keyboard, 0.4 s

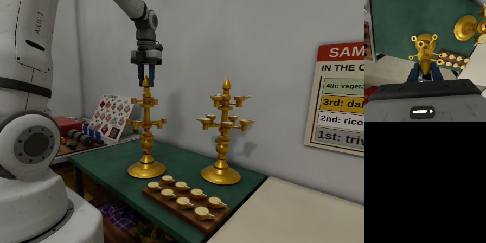R -138 9 769, 0 100 0, 93 0 -38, 30. Camera 369, 1 20 98, 100 -3 0

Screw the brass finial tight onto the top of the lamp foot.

> a1 e48 x9
